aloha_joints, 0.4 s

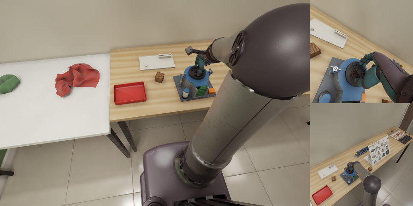R joints 15 11 -8 115 24 19 -28, 497 -140 124, 0 2 -100, 97 -24 0, 45, tips 15 17 125, 24 77 126, 6 77 126, -10 41 65, -22 39 59. Torso joints 656. Base. Camera 9 145 646, 51 -7 -86, -13 -99 0
[0.256, 0.184, -0.148, 2.011, 0.413, 0.339, -0.494, 0.47, 0.015, 0.017, 0.125, 0.024, 0.077, 0.126, 0.006, 0.077, 0.126, -0.010, 0.041, 0.065, -0.022, 0.039, 0.059, 0.656, 0.000, 0.000, 0.000]

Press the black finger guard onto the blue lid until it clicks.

[0.219, 0.092, -0.206, 1.912, 0.274, 0.520, -0.371, 0.62, 0.015, 0.010, 0.124, 0.024, 0.084, 0.126, 0.006, 0.084, 0.125, -0.010, 0.040, 0.066, -0.021, 0.039, 0.060, 0.656, 0.000, 0.000, 0.000]
